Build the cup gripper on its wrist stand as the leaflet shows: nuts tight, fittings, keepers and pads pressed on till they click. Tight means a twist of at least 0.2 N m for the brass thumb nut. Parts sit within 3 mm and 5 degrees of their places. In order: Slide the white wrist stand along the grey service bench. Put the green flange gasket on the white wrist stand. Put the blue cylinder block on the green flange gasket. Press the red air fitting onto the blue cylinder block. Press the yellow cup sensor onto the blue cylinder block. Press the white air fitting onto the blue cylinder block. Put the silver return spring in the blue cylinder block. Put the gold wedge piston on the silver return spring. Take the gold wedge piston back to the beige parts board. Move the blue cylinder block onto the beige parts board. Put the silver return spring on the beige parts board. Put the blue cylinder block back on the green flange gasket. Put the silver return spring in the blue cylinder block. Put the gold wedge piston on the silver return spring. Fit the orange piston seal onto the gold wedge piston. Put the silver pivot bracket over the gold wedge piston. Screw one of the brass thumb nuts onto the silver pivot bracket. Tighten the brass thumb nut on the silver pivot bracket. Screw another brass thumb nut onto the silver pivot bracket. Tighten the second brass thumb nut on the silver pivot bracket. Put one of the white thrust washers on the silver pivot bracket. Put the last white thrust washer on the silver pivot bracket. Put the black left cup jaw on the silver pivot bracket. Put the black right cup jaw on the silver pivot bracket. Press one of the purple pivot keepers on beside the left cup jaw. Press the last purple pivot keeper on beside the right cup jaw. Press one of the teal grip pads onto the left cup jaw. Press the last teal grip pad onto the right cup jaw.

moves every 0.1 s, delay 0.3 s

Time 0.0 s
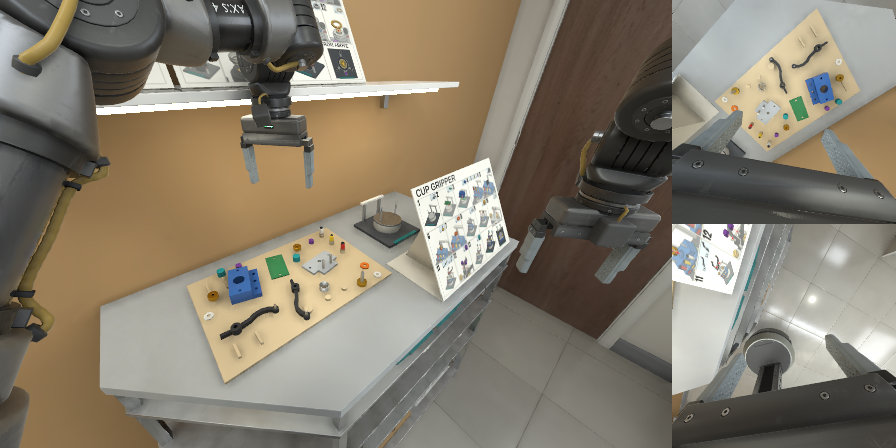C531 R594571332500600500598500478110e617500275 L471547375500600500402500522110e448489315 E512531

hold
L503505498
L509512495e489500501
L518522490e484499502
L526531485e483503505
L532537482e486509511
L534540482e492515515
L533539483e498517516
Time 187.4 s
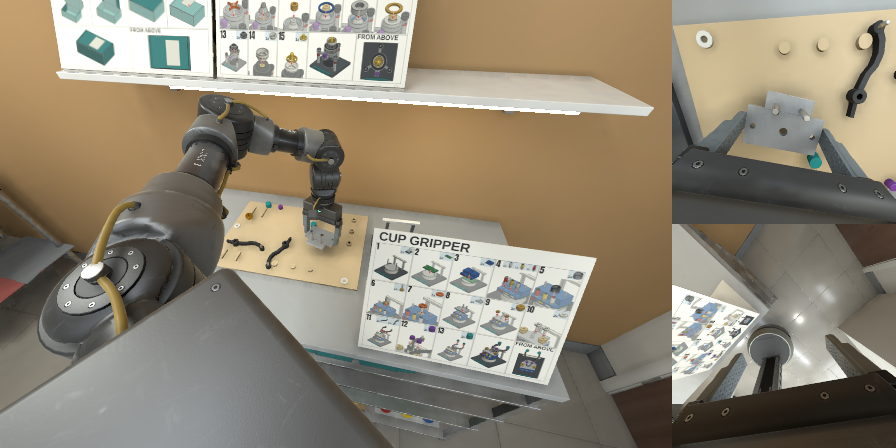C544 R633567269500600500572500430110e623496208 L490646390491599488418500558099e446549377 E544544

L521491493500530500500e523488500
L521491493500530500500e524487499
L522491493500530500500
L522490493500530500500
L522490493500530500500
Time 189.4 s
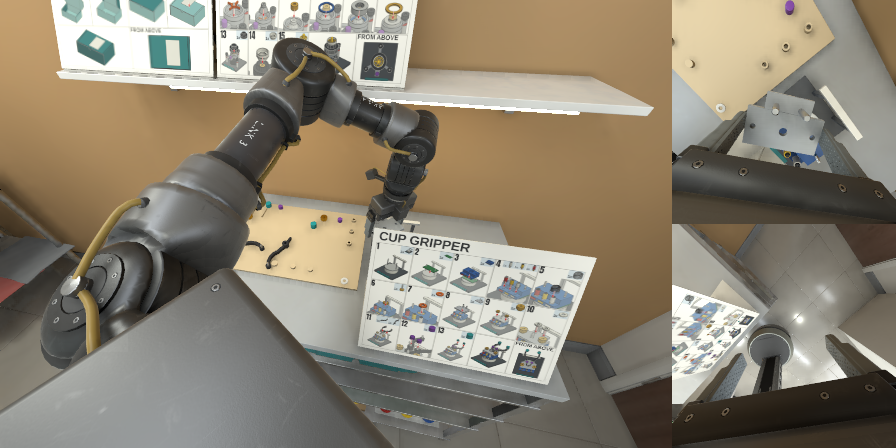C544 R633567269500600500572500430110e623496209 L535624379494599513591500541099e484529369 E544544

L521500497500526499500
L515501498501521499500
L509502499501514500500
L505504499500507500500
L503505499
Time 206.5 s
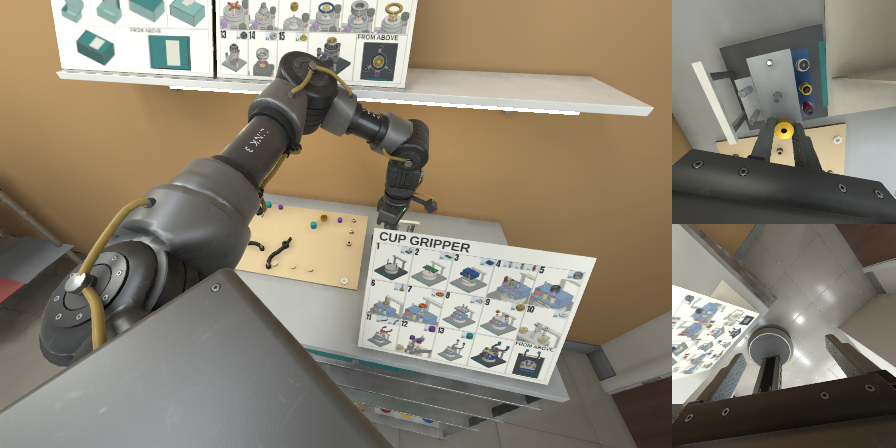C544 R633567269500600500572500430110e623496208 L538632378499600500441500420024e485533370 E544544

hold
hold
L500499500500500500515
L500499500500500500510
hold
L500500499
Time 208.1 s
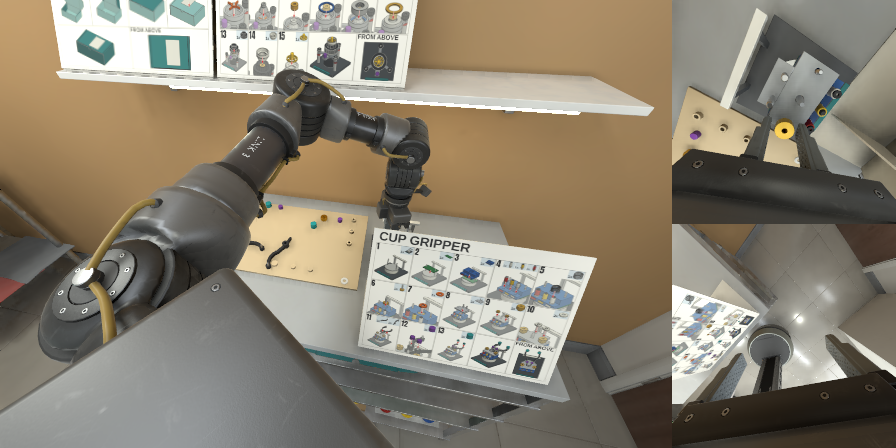C544 R633567269500600500572500430110e623496208 L538632378500600499532499405034e482540372 E544544

L500500500501441501500e500499500
L500500500501441500500e499498500
L500500500500441500500
L500499500500441500500e500500500
L499500500500441501500
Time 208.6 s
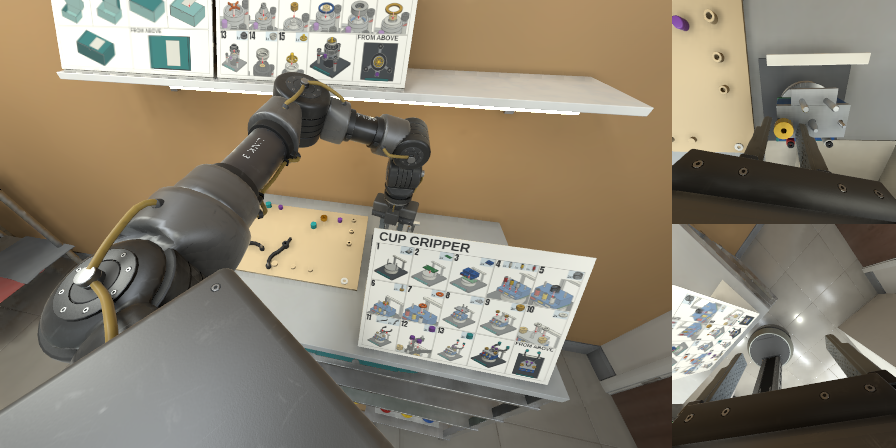C544 R633567269500600500572500430110e623496208 L538632378500600500595500470034e482541372 E544544

L500500500500441500500e502497499
L500500500500442500500
L500499500500442500500e501495499
L499500500500441501500
L500500500500441501500e500500500
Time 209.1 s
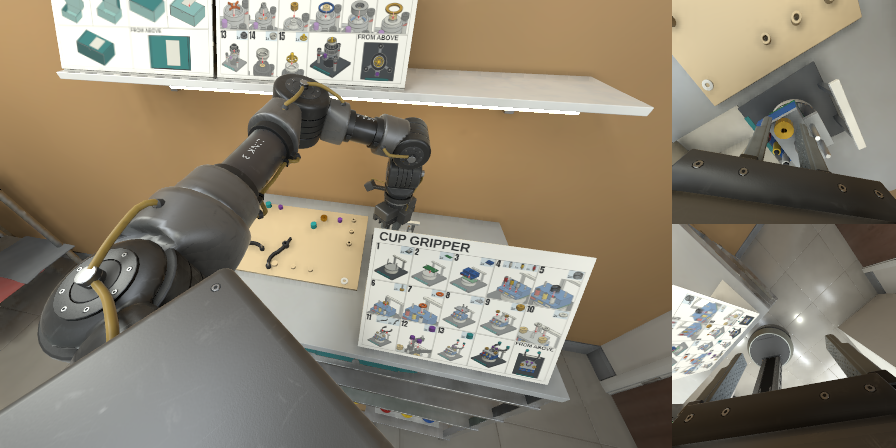C544 R633567269500600500572500430110e623496208 L538632378500600500567500574034e482541372 E544544

L500500499500441500500e500500500
L500499500500441500500
L500500500500454500500e500500500
L500500500500475500500
hold
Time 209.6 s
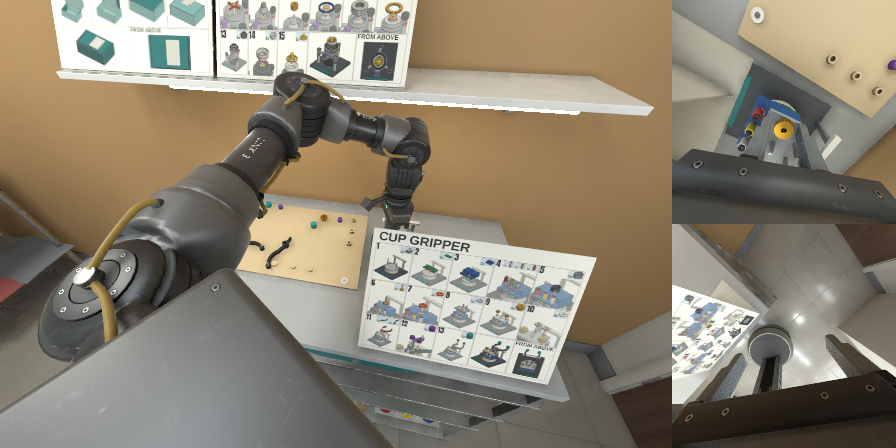C544 R633567269500600500572500430110e623496208 L538632378500600499471500596034e482541372 E544544

hold
L499500500500500500466
hold
hold
hold
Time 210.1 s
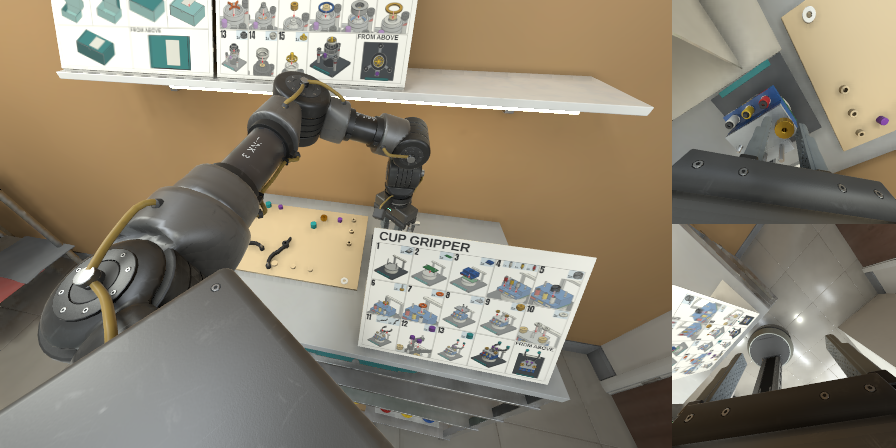C544 R633567269500600500572500430110e623496209 L538632378500600499442500581034e482540372 E544544

L500500500500513500500
L500500500500535500500
L500500500500552500500
L500500500500557500500e504488497
L500500500500558500500
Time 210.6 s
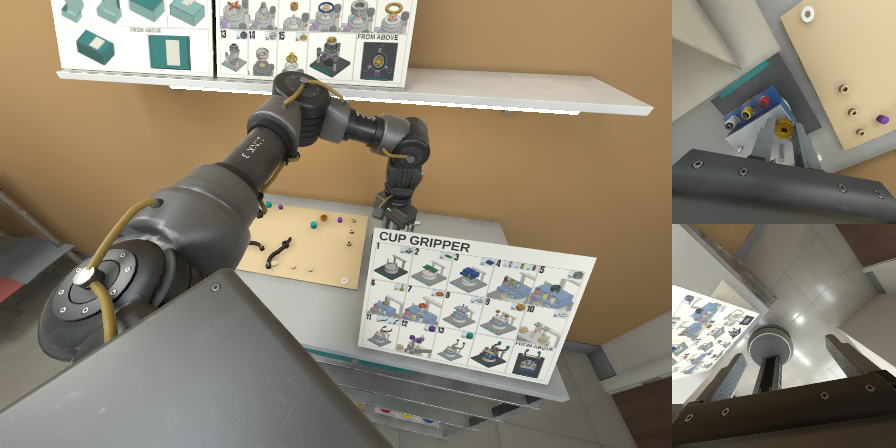C544 R633567269500600500572500430110e623496209 L538632378500600499446500584024e482540372 E544544

L500500500500559500500
L500500500500560500500
L500500500500559500500e501497499
L500500500499559500500
L500500500499559500500e499499500
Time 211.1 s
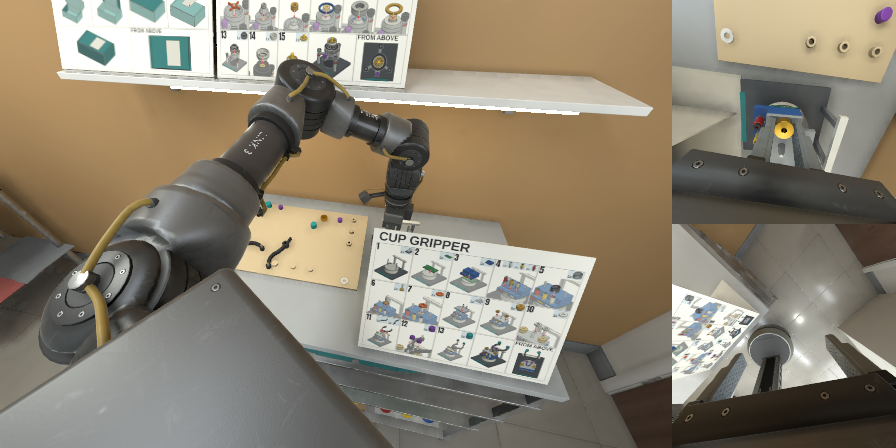C544 R633567269500600500572500430110e623496209 L538632378500600500539500592024e484535371 E544544

L500500500500559500500
L500500500500558500500e500500500
L500500500500559499500e499502501
L500500500499559499500e498502501
L500500500499559500500e500501500
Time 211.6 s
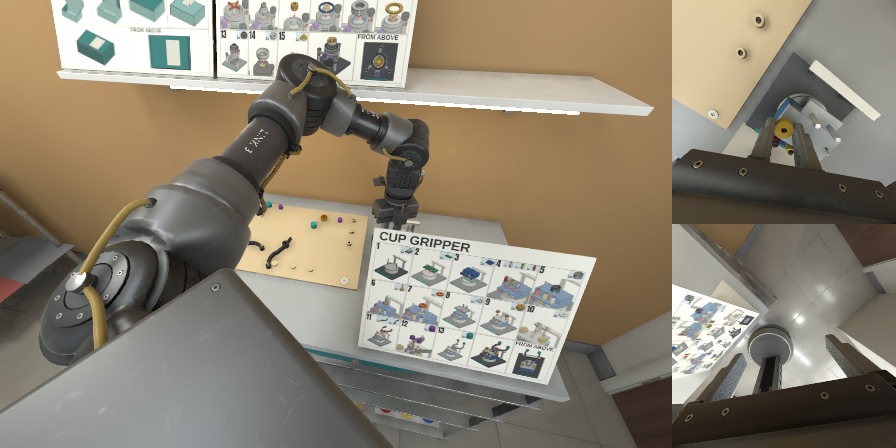C544 R633567269500600500572500430110e623496209 L538632378499600500599501512024e485534370 E544544

L500500500500559500500e500501500
L501500500500558499500
L501500500499559499500e498501501
L501500500499560499500
L501500500499559499500e498502501
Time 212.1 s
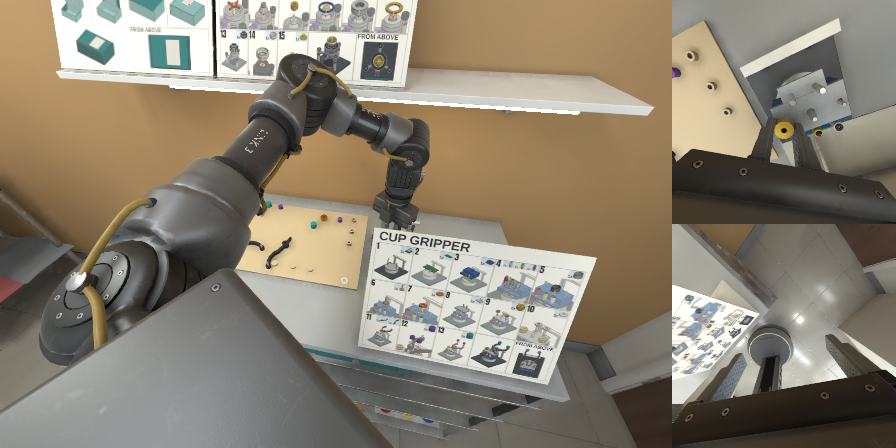C544 R633567269500600500572500430110e623496209 L538632378499600500561500421024e484534371 E544544

L501499500500559500500e498502501
L500499500500559500500
L500499500499547500500
L500499500499525500500
hold
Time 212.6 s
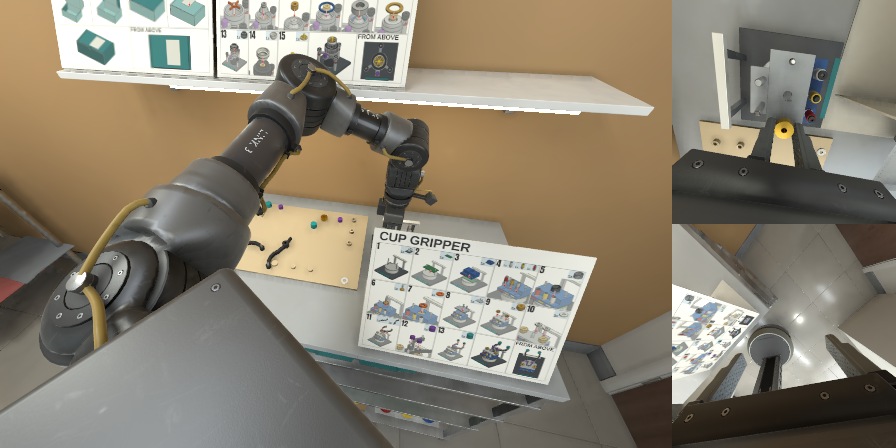C544 R633567269500600500572500430110e623496208 L538632378499600500463500407024e484534371 E544544

hold
L501499500500500500500
hold
L501499500500500500515
L500499500500500500510
hold
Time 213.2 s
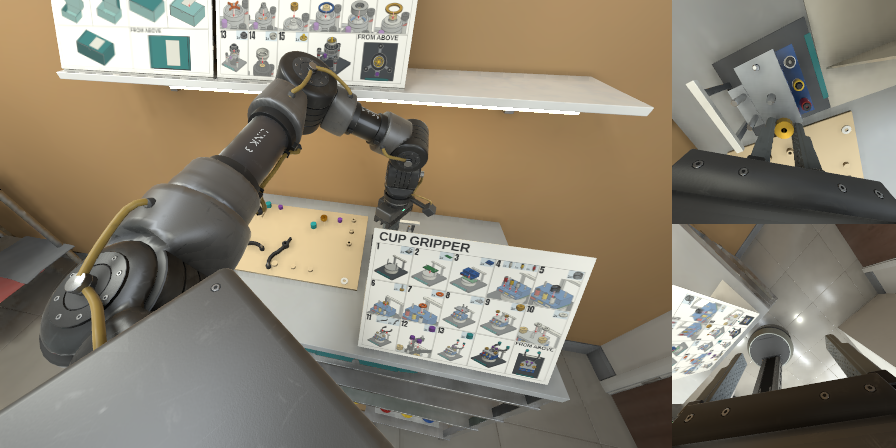C544 R633567269500600500572500430110e623496208 L538632378500600500428499431024e485533370 E544544

hold
L500500499500496500500
L500500499500477500500
L500501500500456500500
L499501500500444500500
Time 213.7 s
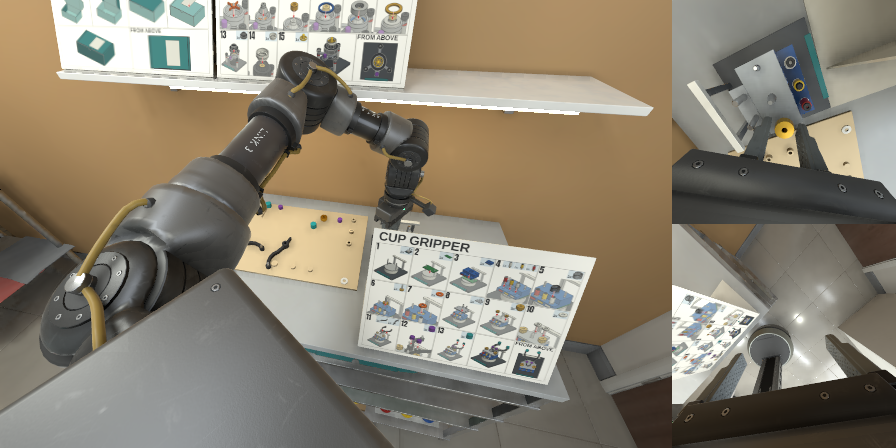C544 R633567269500600500572500430110e623496209 L538632378500600500428499431034e484533370 E544544

L499501500500441501500
L499500500500440501500
L500500500500441500500
L500499500501442500500e498503501
L500500500500442500500
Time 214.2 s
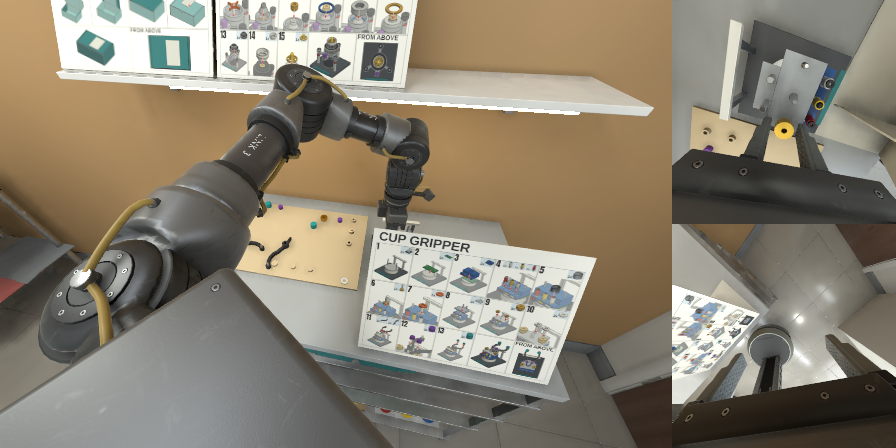C544 R633567269500600500572500430110e623496208 L538632378500600499502499400034e483538372 E544544

L500500499500442501500e502498499
L500500500500441501500
L500499500500441501500e500500500
L499500500500441500500e500499500
L500500500501441500500
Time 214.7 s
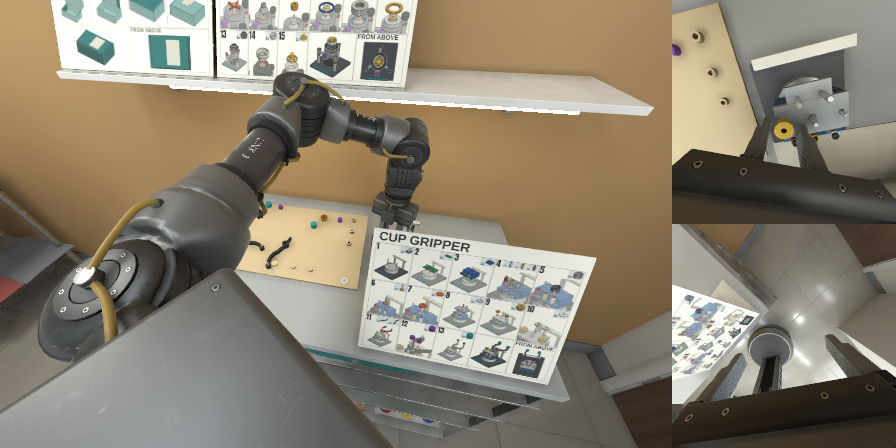C544 R633567269500600500572500430110e623496208 L538632378500600499587500450034e482540372 E544544

L500500500501441500500e502498499
L500500500500441500500
L500499499500441500500e500499500
L499500500500441501500e500499500
L500500500500441501500e500499500
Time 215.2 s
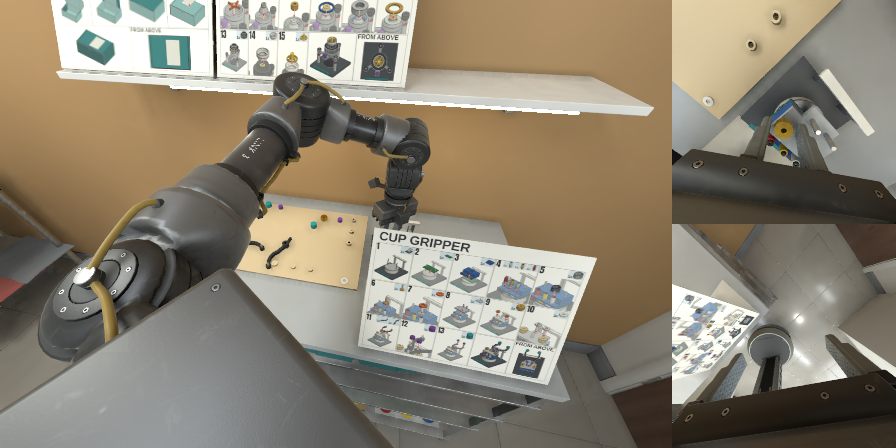C544 R633567269500600500572500430110e623496209 L538632378500600500581500558034e482540372 E544544

L500500500500441500500e500500500
L500499500500441500500e500499500
L500500500500441500500e502497499
L500500500500445500500
L500500499500464500500
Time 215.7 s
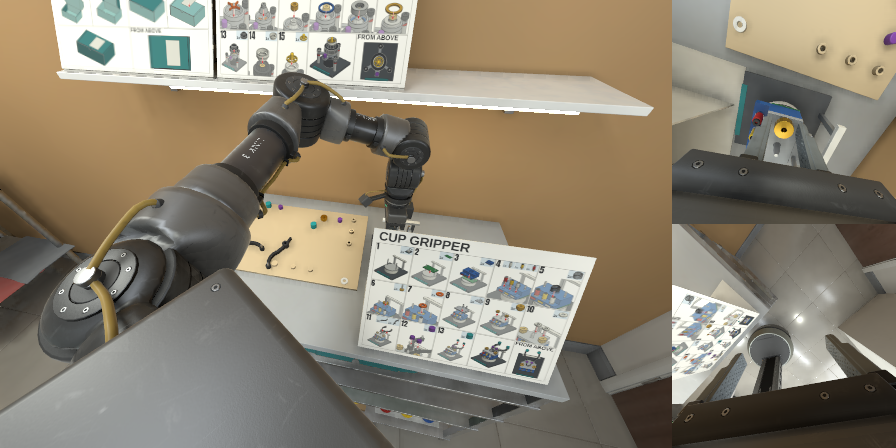C544 R633567269500600500572500430110e623496208 L538632378500600500501500600034e482541372 E544544

L499500500500486500500
L500500500
L500500500500500500466
hold
hold
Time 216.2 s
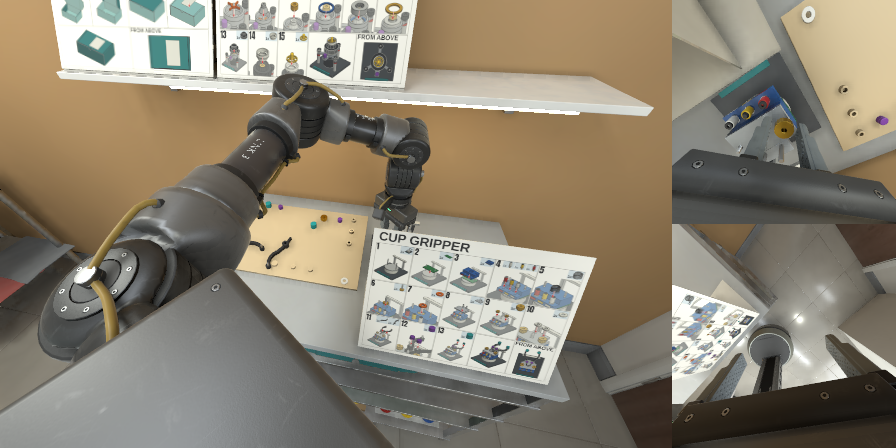C544 R633567269500600500572500430110e623496208 L538632378500600500442500581034e482541373 E544544

hold
hold
hold
L500500500500504500500
L500500500500523500500
L500500500500544500500e502490498
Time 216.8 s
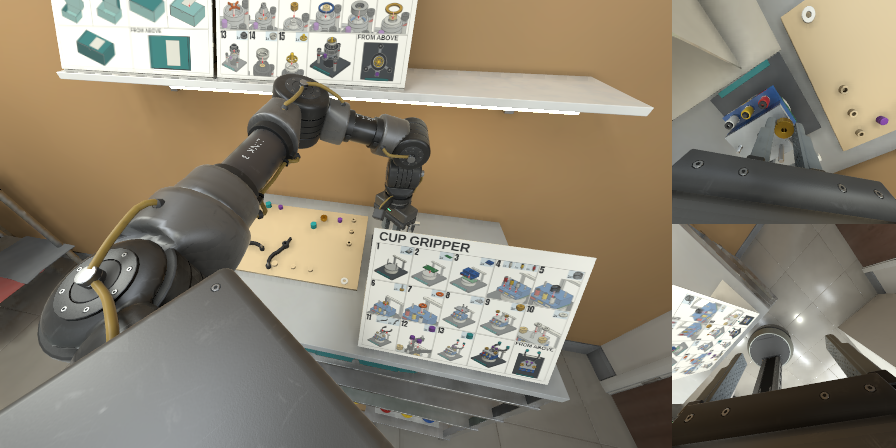C544 R633567269500600500572500430110e623496208 L538632378500600500442500581025e482541373 E544544

L500500500500556500500
L500500500500558500500
L500500500500558500500
L500500500500558500500e505487496
L500500500499559500500e504491497
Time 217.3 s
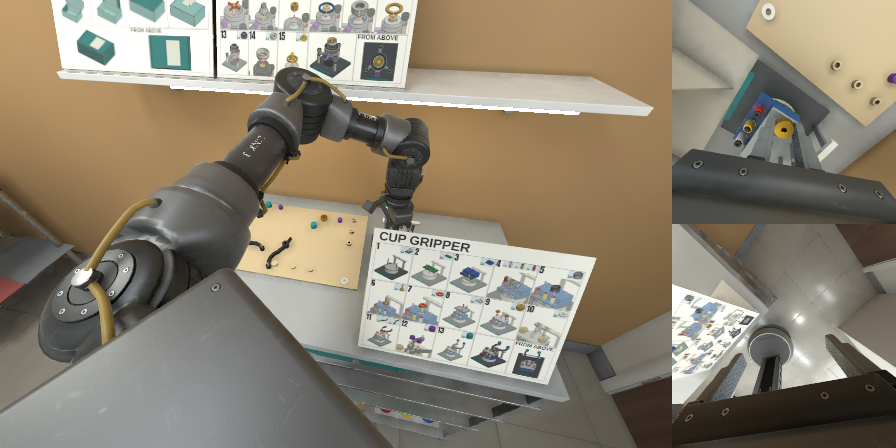C544 R633567269500600500572500430110e623496209 L538632378500600500500500600025e483537372 E544544

L500500500499560500500
L500500500499559500500e500500500
L500500500500558500500
L500500500500559500500e499503501
L500500500500560500500
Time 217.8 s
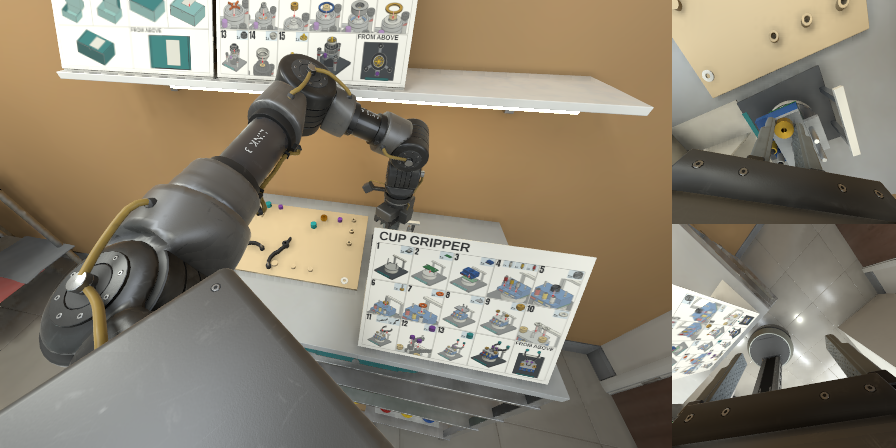C544 R633567269500600500572500430110e623496209 L538632378500600499586501551025e484534371 E544544

L500500500500559499500e499502501
L500500500499558499500
L500500500499559500500e498502501
L500500500500559499500
L501500500500559499500e498502501
